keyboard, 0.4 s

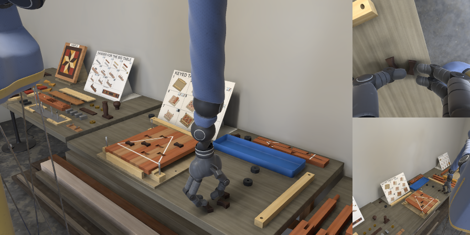R 93 683 946, 7 100 2, -91 8 -40, 22, tips 0 -23 159, 15 21 160, -15 21 161. Base. Camera 724, -1 37 93, 100 2 0

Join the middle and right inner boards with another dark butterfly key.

> a2 f14 s1 k1 e3 j4
